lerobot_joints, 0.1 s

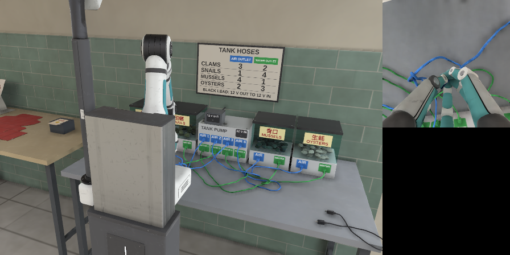R joints -17 8 135 0 38 -8, 406 109 101, 0 0 -100, 91 42 0, 0, tips 0 -4 148, 10 -6 144, 8 10 145, -1 7 149, -9 0 149. Torso joints 619. Base. Camera -838 -469 751, 88 32 -34, 35 -94 2
{"j1.pos": -17.2, "j2.pos": 7.7, "j3.pos": 134.9, "j4.pos": 0.3, "j5.pos": 37.5, "j6.pos": -7.6, "grip.pos": 0, "thumb_x.pos": 0.0, "thumb_y.pos": -3.9, "thumb_z.pos": 147.8, "index_x.pos": 9.9, "index_y.pos": -5.9, "index_z.pos": 144.3, "middle_x.pos": 8.4, "middle_y.pos": 9.8, "middle_z.pos": 145.5, "ring_x.pos": -0.6, "ring_y.pos": 6.6, "ring_z.pos": 149.2, "little_x.pos": -8.6, "little_y.pos": 0.0, "little_z.pos": 148.6, "t1.pos": 619.4, "forward.pos": 0.0, "left.pos": 0.0, "turn_left.pos": 0.0}

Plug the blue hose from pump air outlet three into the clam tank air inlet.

{"j1.pos": -14.6, "j2.pos": 12.0, "j3.pos": 135.7, "j4.pos": 0.3, "j5.pos": 32.5, "j6.pos": -7.2, "grip.pos": 17, "thumb_x.pos": 0.0, "thumb_y.pos": 20.8, "thumb_z.pos": 130.5, "index_x.pos": -12.9, "index_y.pos": 4.5, "index_z.pos": 126.3, "middle_x.pos": -9.3, "middle_y.pos": -12.1, "middle_z.pos": 125.8, "ring_x.pos": 16.9, "ring_y.pos": -23.4, "ring_z.pos": 123.0, "little_x.pos": 24.7, "little_y.pos": 7.2, "little_z.pos": 121.6, "t1.pos": 619.4, "forward.pos": 0.2, "left.pos": 0.0, "turn_left.pos": 0.0}
